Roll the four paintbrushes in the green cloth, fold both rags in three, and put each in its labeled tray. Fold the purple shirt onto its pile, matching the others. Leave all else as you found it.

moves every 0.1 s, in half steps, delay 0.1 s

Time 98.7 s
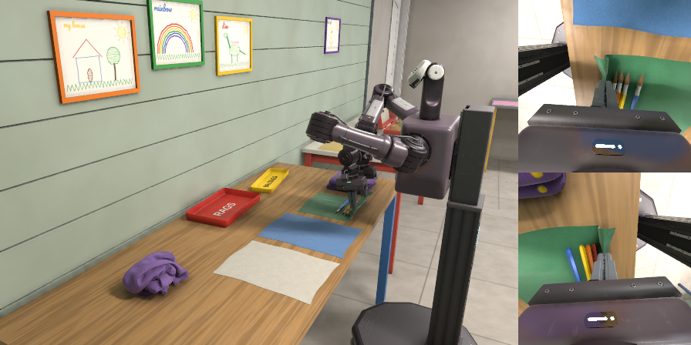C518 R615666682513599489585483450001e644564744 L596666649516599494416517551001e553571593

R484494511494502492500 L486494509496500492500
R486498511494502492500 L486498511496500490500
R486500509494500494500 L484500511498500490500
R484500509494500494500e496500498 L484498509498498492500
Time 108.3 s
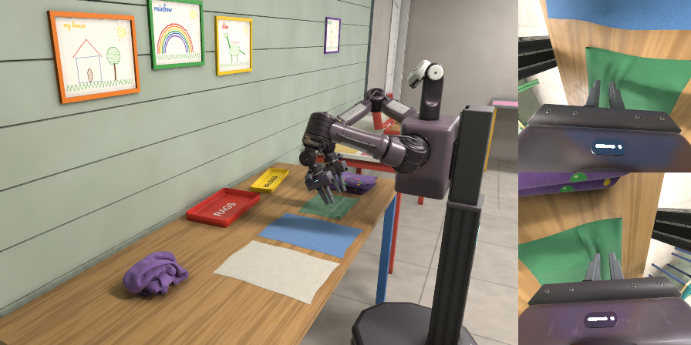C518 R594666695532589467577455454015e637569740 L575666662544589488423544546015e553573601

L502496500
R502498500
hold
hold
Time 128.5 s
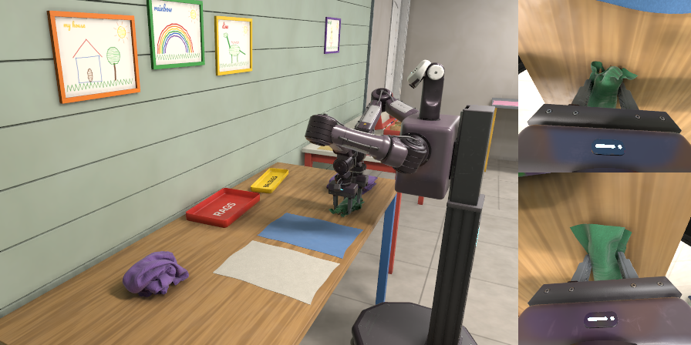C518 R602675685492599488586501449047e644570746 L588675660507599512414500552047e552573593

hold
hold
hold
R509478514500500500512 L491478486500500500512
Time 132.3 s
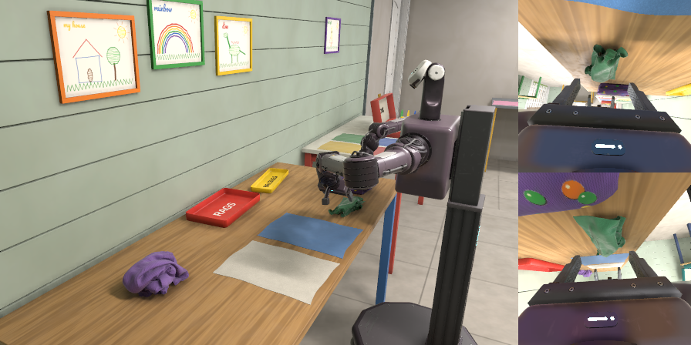C518 R609655696462567436586500449089e708591756 L582656652538567564414499552089e572591535

hold
R500500500504500498497 L502500500500508504497
R498502500508500496500 L502502500498516510500
R496504500512498494500 L500504500497522514500
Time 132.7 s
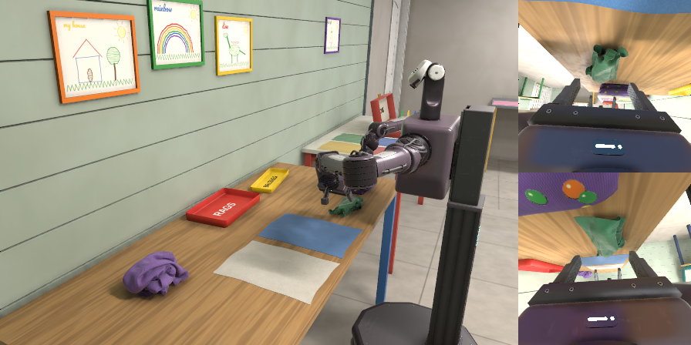C518 R608656696462569438586500449089e708591757 L582656652539568562417498555089e571591536

R496506502514498493500 L498504502495524516500e471476537
R496506502516498493497 L498504502495526516500
R498504500516498491500 L498504500495528518497
R498504500516500491497 L500504500495528518500
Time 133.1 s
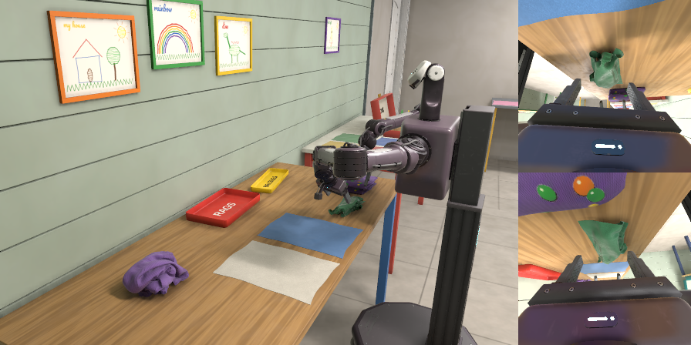C518 R607657697467577445587501450083e702588758 L582657653541575552429491570083e566587543

R496504502516500491500 L498504500497528518497
R496504502516498491497 L498504500497528518500
R496504502516498491500 L498504500495528518497
R496506502516498491497 L496504502495528516500e480470547
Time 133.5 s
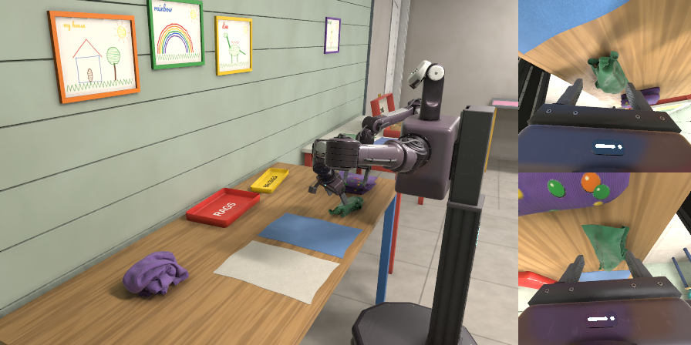C518 R606658697473585454587501451077e693583759 L581658653540582540448485584077e561582551

R496504500516498491500 L496504502497528516497
R496504500516498491497 L498504500497528518500
R496504502516498493500 L496504500495526518497
R498504502516498493497 L496504502495526518500
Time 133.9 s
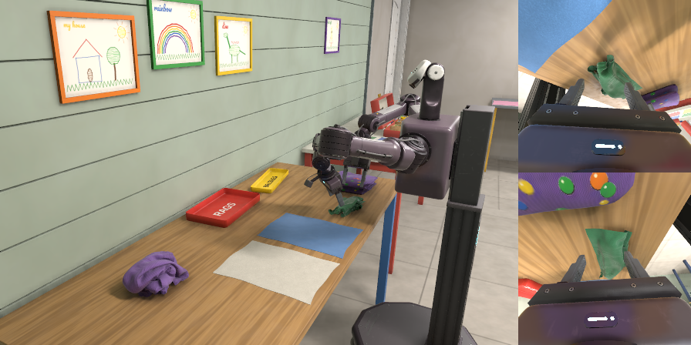C518 R605659698479591465588501452071e683577759 L580659653537589529469483594071e557576560

R498504502514498491500 L496504502495528518497
R496502502514500491497 L496504502497528518500
R496502502516500491500 L496504502497528518497e498472542
R496502500516498491497 L496502500495528516500
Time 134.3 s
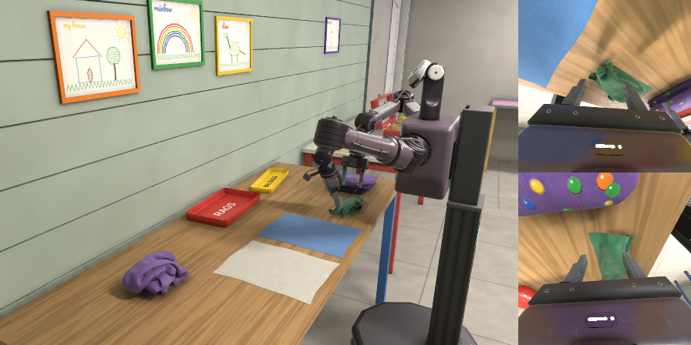C518 R604660698485596475588501453065e674573758 L579661654529594518492483598065e556571569

R496504502516498491500 L494502500495528516497
R496504502516498491497 L494504502497528518500
R498504502516498491500 L494504502497526518497
R498502502516498493497 L494502502495526518500
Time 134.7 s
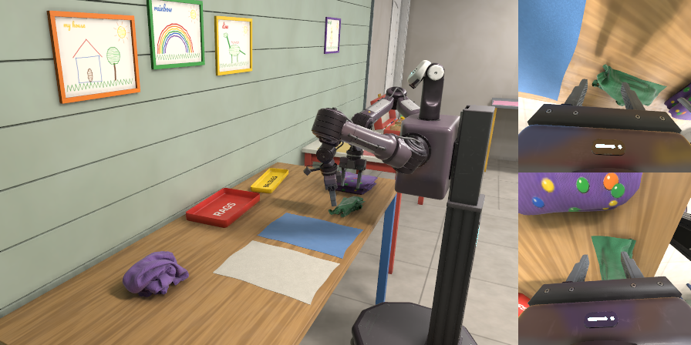C518 R603661699492599486589501455059e663569754 L577661655520598509515487598059e556566578

R498504502516498493500 L496502502495528518497
R498510502516498491497 L496502502497528518500
R498516502514498491500 L494502502497528516497
R498526502508500496497e463500483 L492508504497526516500e509482540
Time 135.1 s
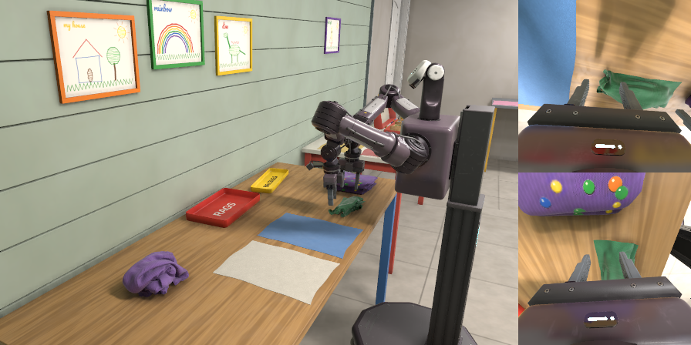C518 R602663700498600498590501456053e653565749 L575662655507600503537495593053e556562586

R498534500 L494516504497522514497
R500532500500500500497 L498526504498512508500
R500524500 L498534504498504502497
R498512500500500500497 L498522502500500500500
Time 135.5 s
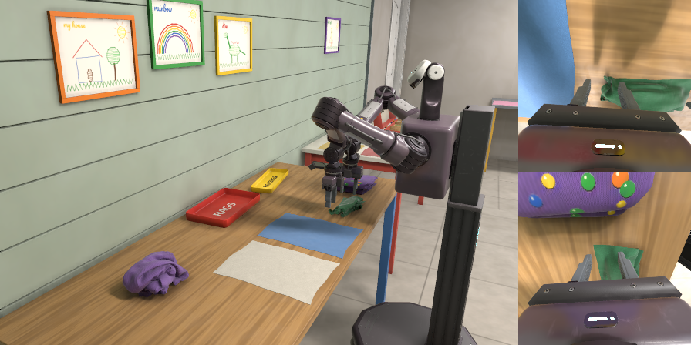C518 R601670700500600500590500456047e648567747 L574667657500600500549500587047e557560593

L500506498500500500496
R504498498500500500497
hold
R502498498500500502497
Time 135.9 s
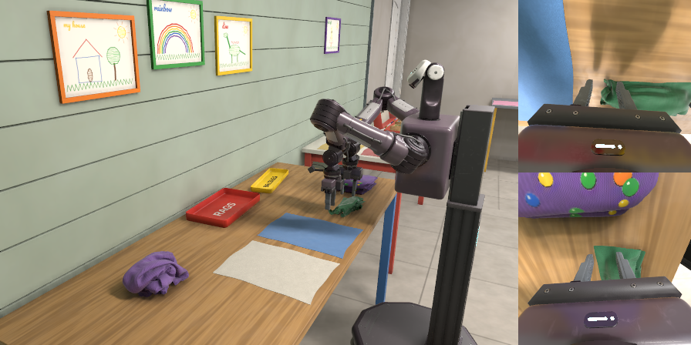C518 R601671700500600500590500456041e647568747 L574669657500600500549500587043e557561595

hold
R500498500500500500497
L500498500
R502498498500500500497
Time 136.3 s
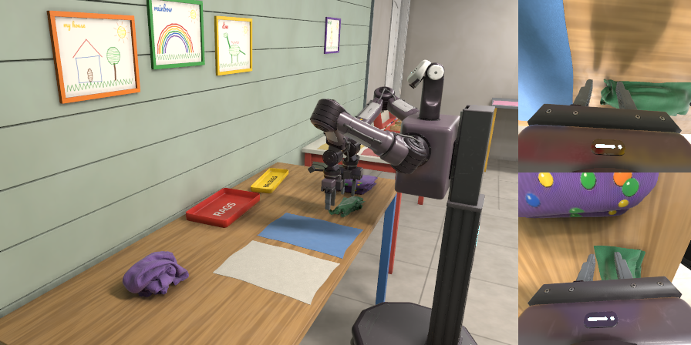C518 R601671700500600500590500456035e647568747 L574669657500600500549500587043e557561595

hold
R502500498500500500497
hold
R502498500500500500496
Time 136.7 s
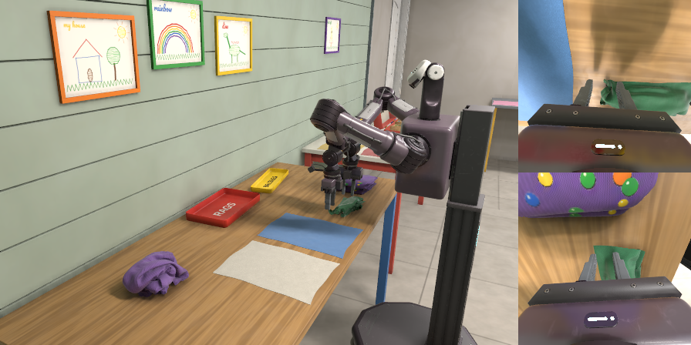C518 R601671700500600500590500456029e647568747 L574669657500600500549500587043e557561595

R502498500
R500502500 L502504500
R500508500 L502512502
R500512500 L502520502
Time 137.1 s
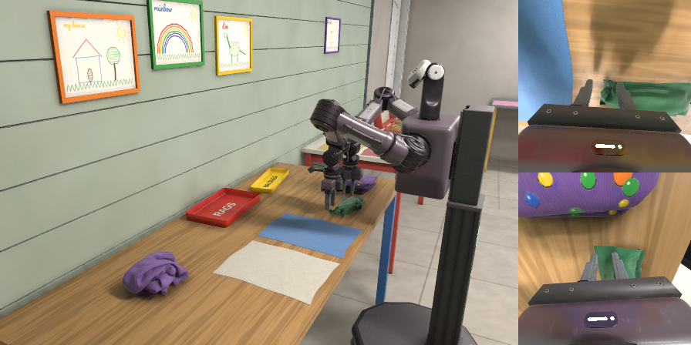C518 R601672700500600500590500456025e647568747 L574670657500600500549500587043e557561595

R500514500 L504522502
R502514500 L504522504
R502514500 L504520504
R502512500 L504518502
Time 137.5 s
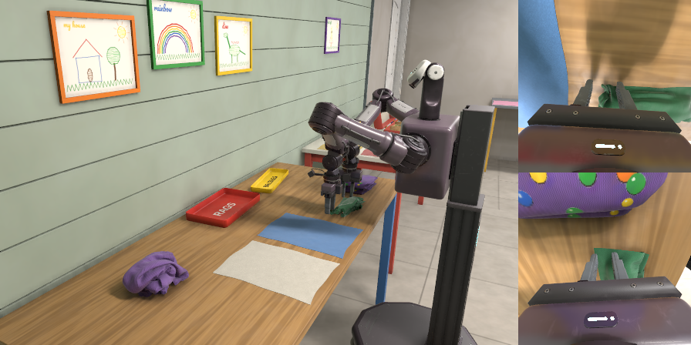C518 R601675700500600500590500456025e646570747 L574675658500600500549500587043e556564598

R500506500
R500500500
hold
hold
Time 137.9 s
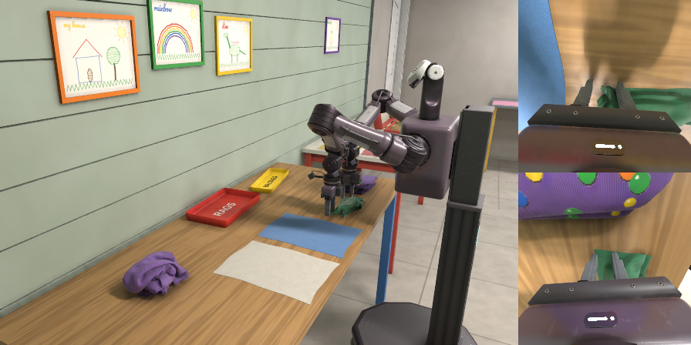C518 R601676701500600500590500456025e646571748 L574676658500600500549500587043e555566599

hold
hold
R502502500 L500502500
R502504498
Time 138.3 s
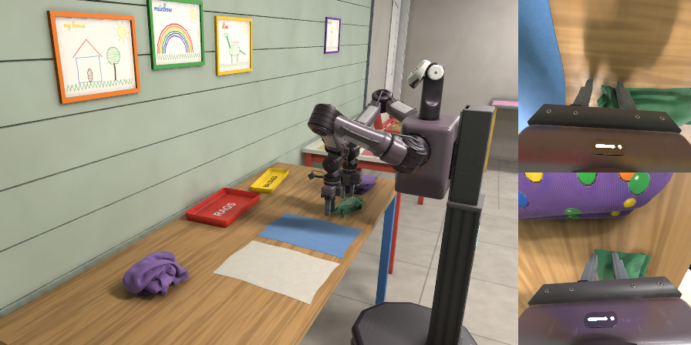C518 R601676701500600500590500456025e646571748 L574676658500600500549500587043e555566599

R502504498 L502504498
R502504498
L502504498
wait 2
R502506498500500500497 L502504498500500502497
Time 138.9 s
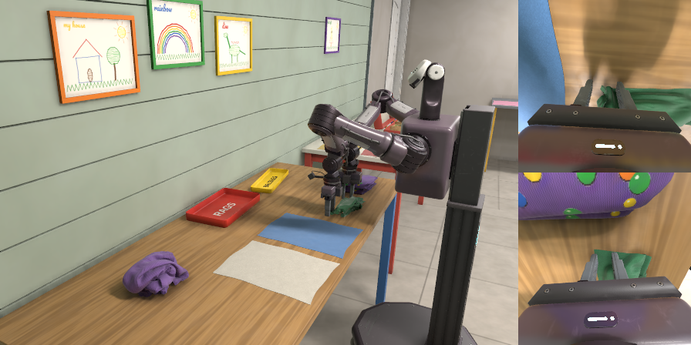C518 R601677701500600500590500456025e645571748 L574677658500600500549500587043e555566599

hold
R502504498
R502504498500500500508
R502504500500500500497 L502502498498500500497
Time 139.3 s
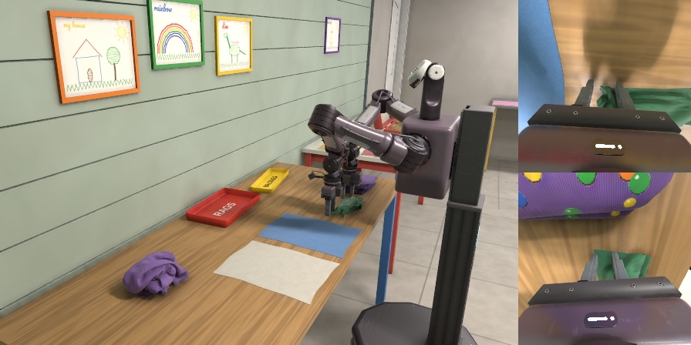C518 R601677701500600500590500456022e645571747 L574677658499600501549500587040e555566599

hold
L500502498500500500497
R502504498500500500508
R502504498500500500497 L502502498500500500497
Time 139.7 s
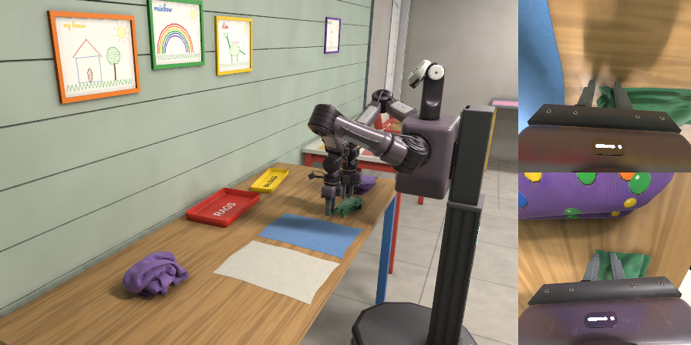C518 R601677701500600500590500456020e645571748 L574677658500600500549500587035e555566599

L502502498
L502502498498500502497
R502504498500500500508
R502504500500500500497 L500502496500500500497
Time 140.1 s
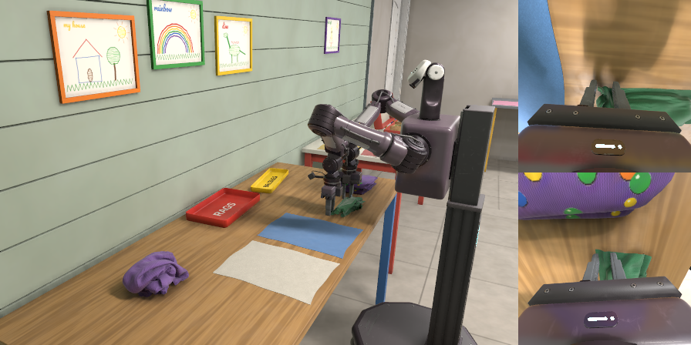C518 R601677701500600500590500456018e645571747 L574677658500600500549500587029e555566599

hold
L500502496500500500497
L502504498
L502504498498500500497
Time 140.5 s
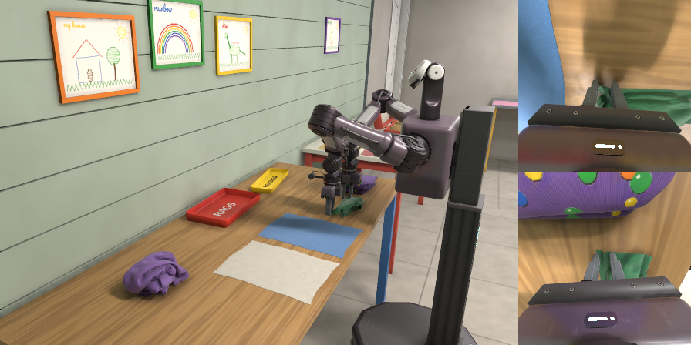C518 R601677701500600500590500456018e645571748 L574677658500600501549499587023e555566599

R502504500500500500497
L500506496498500502497
R504506498502500500497
L500504496498500500497
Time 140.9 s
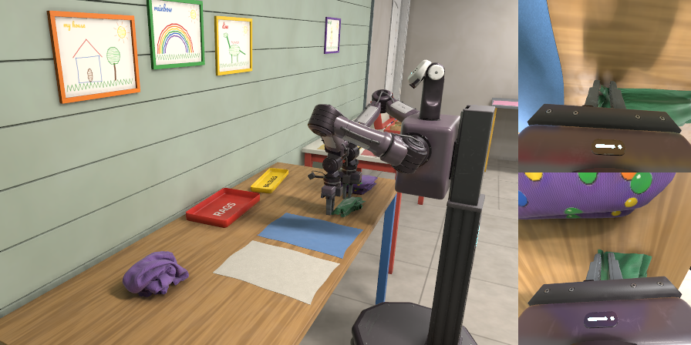C518 R601677701500600500590500456012e645571748 L574677659500600501549500587018e555566599

R502504500500500500497
L500504494500500502497
R504504500500500500497
L500504496498500500497
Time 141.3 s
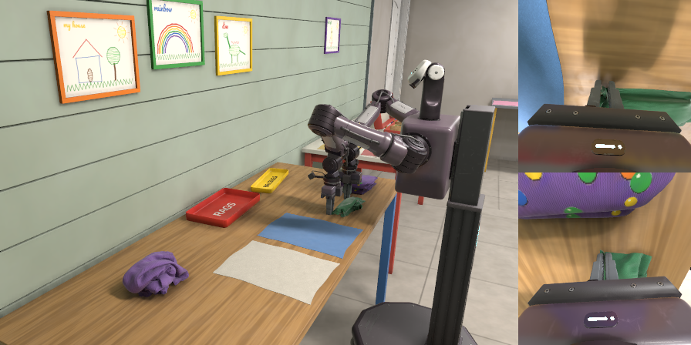C518 R601677701499600500590501456003e645571747 L574677659500600501549499587013e555566599

hold
L500504496498500502497
hold
R504504500500500498508 L500504494498500500497
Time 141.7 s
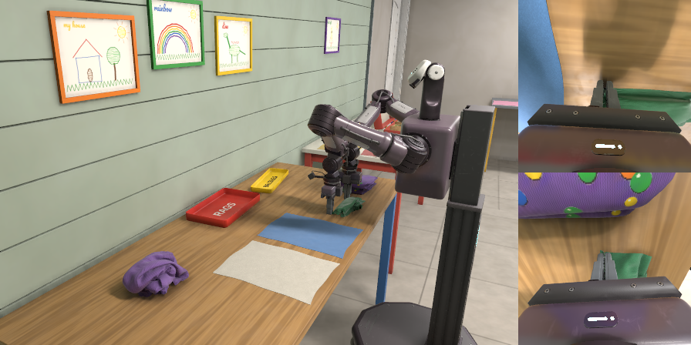C518 R600677700499600500590501457001e645571748 L574677659500600501549499587005e555566599

hold
hold
L500506494
hold
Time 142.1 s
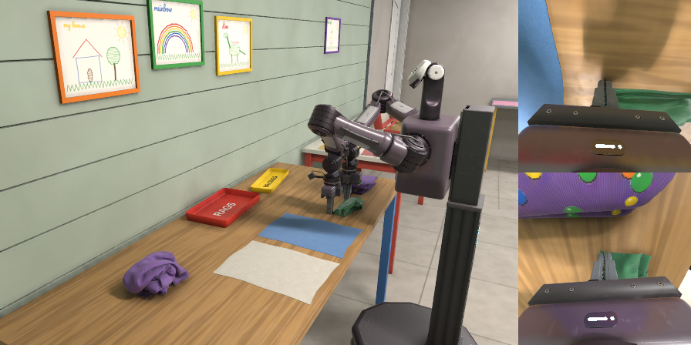C518 R600677700499600500590500457002e645571748 L574677659500600501549499587002e555566599

L500506494498500502508
hold
hold
R504506502
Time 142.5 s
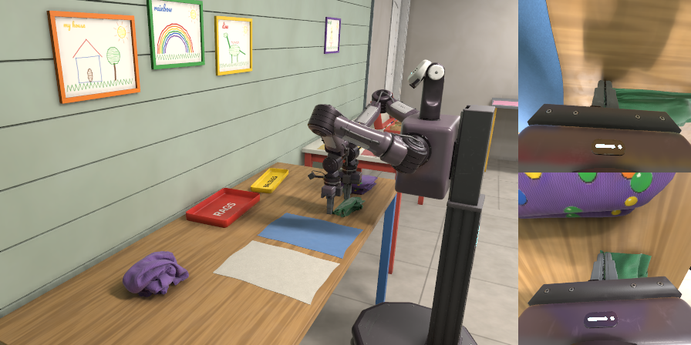C518 R600677700499600500590500457002e645571748 L574677659500600501549499587002e555566599

L500504494
R504504502
hold
hold
L500506494
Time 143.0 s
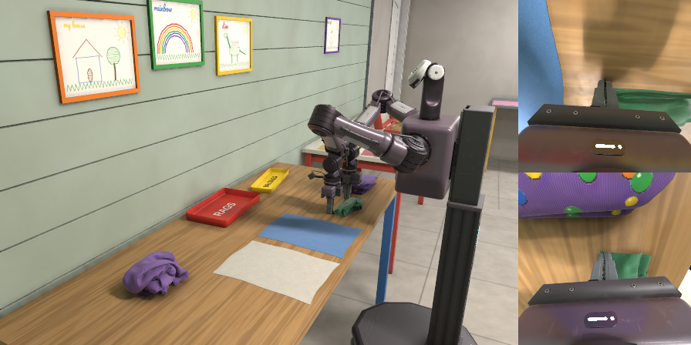C518 R600677700500600499590500457002e645572748 L574677659500600501549499587002e555566599

hold
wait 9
R502500500502502500490 L500498492498500500490
R502494498 L500492490
R502486496 L500482488
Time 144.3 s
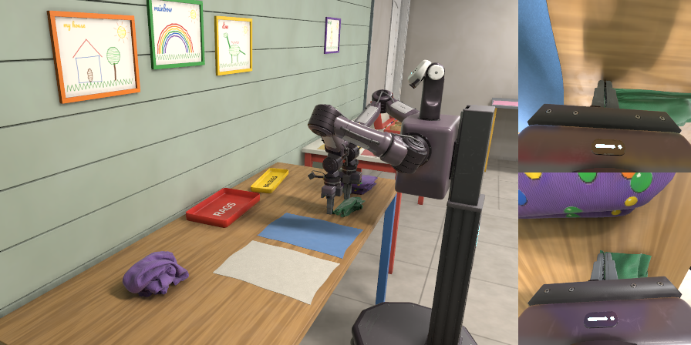C518 R600677700499600500590500456002e645572748 L574677659500600500549500587002e555566599

R504482494502500498500 L502476488
R504480494 L501474486
R502480494 L501476486496500500500
R502482494 L499478486494500496500
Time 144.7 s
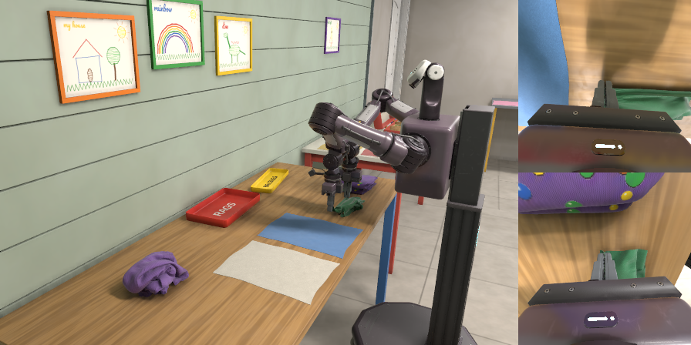C518 R600673699500600500590500456001e645570747 L574672657500600500549500587002e555564596

R502482494 L502480488494500494500
R504482494 L504480488494500492500
R504482494 L503480486494500492500
R504480494 L501482486494500492500
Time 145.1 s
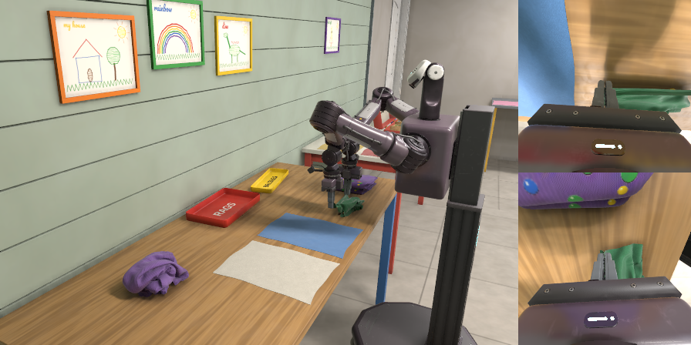C518 R600669697500600500590500456001e645568746 L575668655505600497549500587002e556562593

R504480492 L501484486494500492500
R502482492 L503484486494500492500
R502482492 L503484486494500494500
R504482492 L504484488494500494500
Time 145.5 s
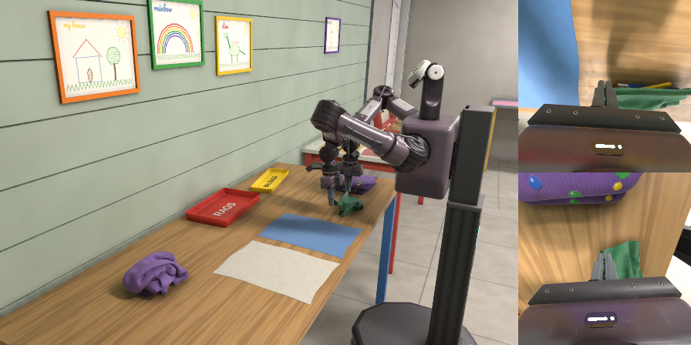C518 R600665695500600500590500456001e645566745 L575664653511599494549500587002e556561591

R504482492 L504482488494500492500
R504482492 L504482488494500492500
R504482492 L502484488496500492500
R504482492 L502484488496500494500
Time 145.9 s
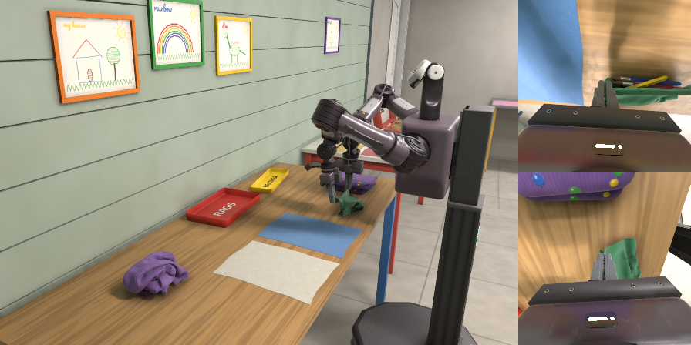C518 R600661693500600500590500456001e645564744 L576661651516598490549501587002e557560590

R502484492 L504486488494500494500
R504488496e498488490 L504490492496500494500
R504490498 L502492494498500496500
L502494496
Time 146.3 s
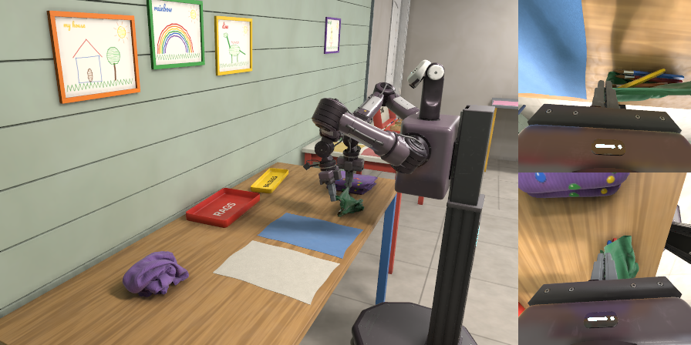C518 R599658691500600500590500456001e645562743 L576658649521597487549501587002e557560589

Le504492508
hold
hold
hold
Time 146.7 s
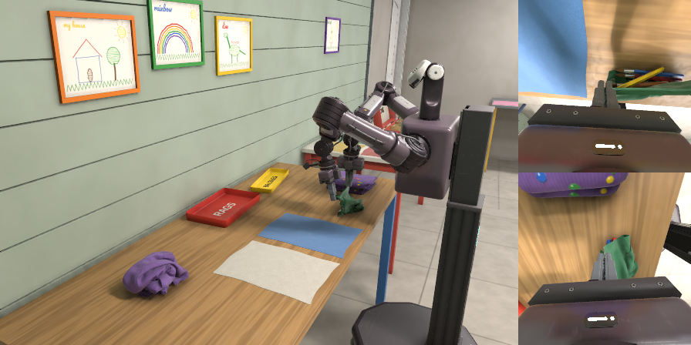C518 R600658691500600500590500456001e645561743 L576657648522597487548501587002e558559589

R506494498 L502494496498500500500
R508488494 L504488494498500498500
R510484492 L506482494498500496500
R510480490 L506480492496500496500
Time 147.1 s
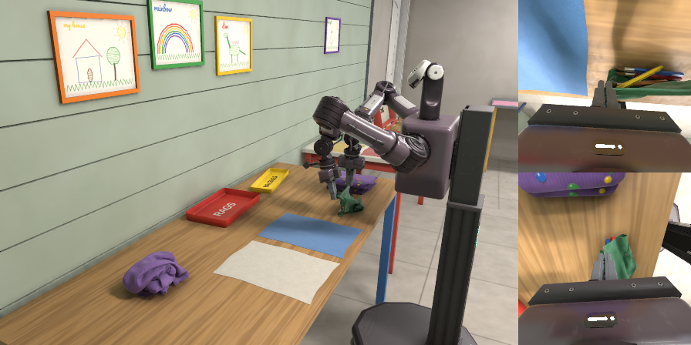C518 R600656690500600500590500456001e646561743 L576656648523596486548501588002e558558588

R510478488 L504478492496500496500
R512480488 L504478494496502494500
R512480488e504484490 L506480494
R510480488e506478488 L506480494498500496500
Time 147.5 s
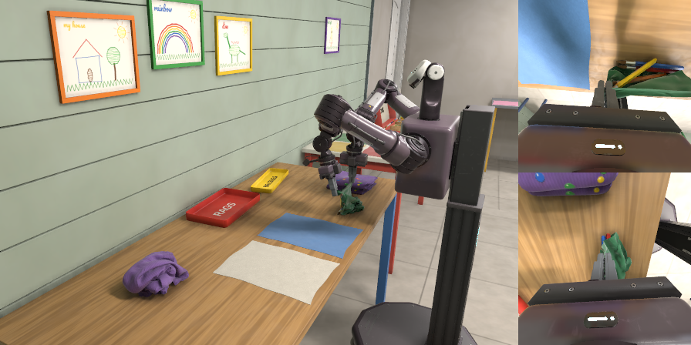C518 R602652688500600500590500456001e646559742 L577651647527595483549502587002e559556588

R509478486e506478488 L506478494496500494500
R510478488e508478488 L506478494496500494500
R510480488 L504478494498500494500
R510480488 L504478494498500494500
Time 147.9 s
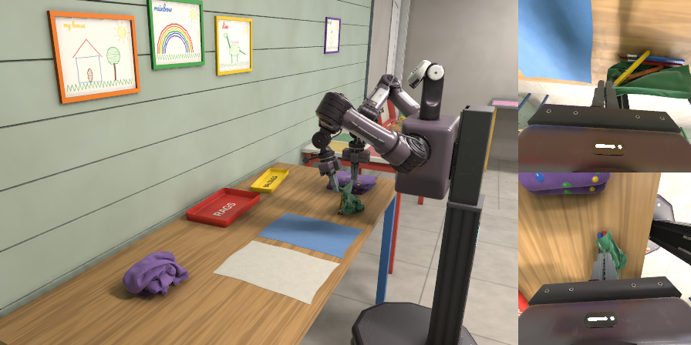C518 R604647685500600501590500456001e648554739 L578647645530593481549502587002e560555587

R510478488 L506478494496500496500e508486504
R510480488 L506478494496500496500e512480506
R510482490 L506480494496500496500e514478505
R508482490 L504482494498500496500e512482506
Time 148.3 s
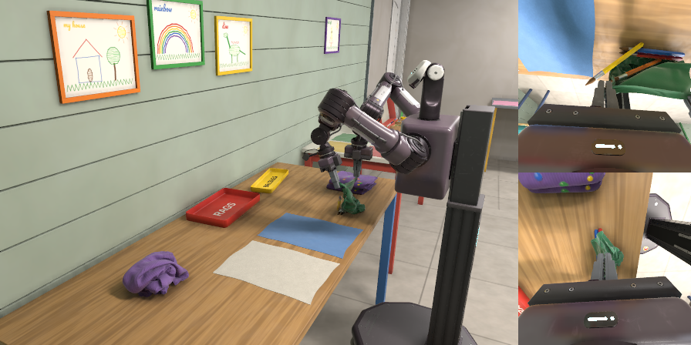C518 R606643683500600500590500456001e650551739 L578642644534592479549502587002e562552587

R508486492 L504486496498500496500e508488504
R506490494 L504490496
R504494496
hold
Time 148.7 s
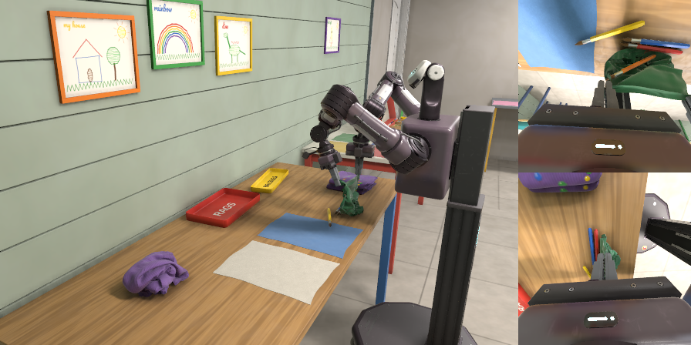C518 R607640681500600501590500456001e650550738 L579640643536591478549502587002e564549587

L502498500
hold
hold
hold
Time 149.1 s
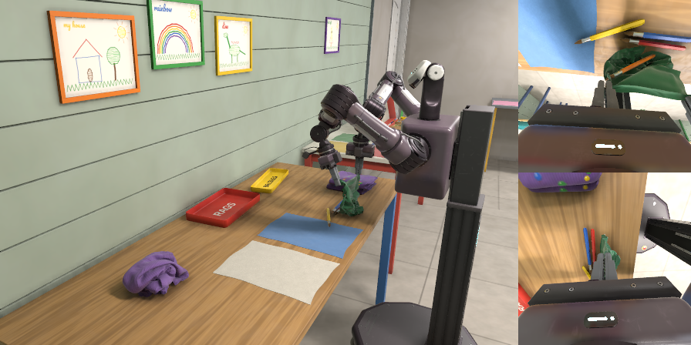C518 R607640681500600500590500456001e650550738 L579640643536591478549502587002e564549587

hold
hold
hold
hold
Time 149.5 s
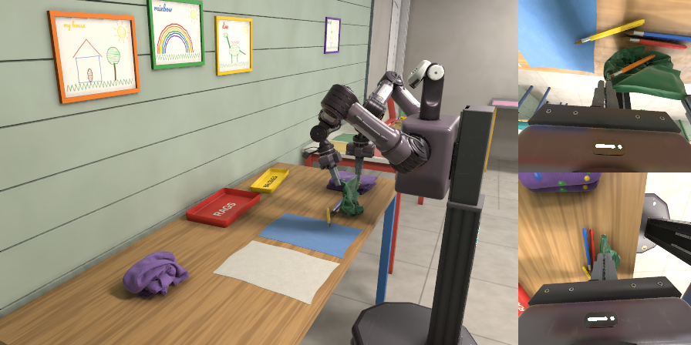C518 R607640681500600500590500456001e650550738 L579640643536591478549502587002e564549587

hold
hold
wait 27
R498494496 L500494496
R494488490 L496488490
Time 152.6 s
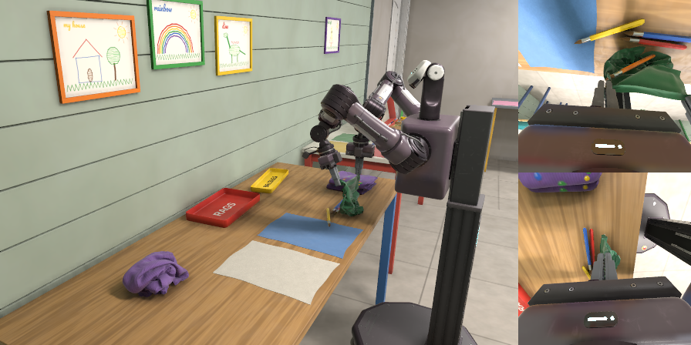C518 R607640681500600500590500456001e650550738 L579640643536591478549502587002e564549587

R489482486 L491482486
R487478484 L489478482
R487478484 L487478482e518480493
R487478484 L487478484e524472497
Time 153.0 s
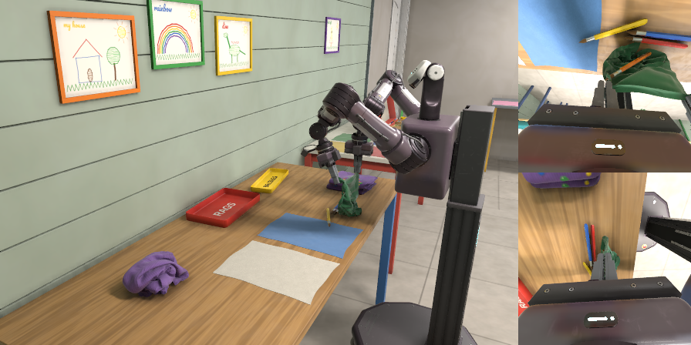C518 R604637679500600500590500456001e649548735 L577636641536591478549502587002e566547584

R487478486e497478476 L489478484e522476497
R489480486e505470472 L489478484
R489480486e501478476 L489480484
R489482486e495488482 L491482486
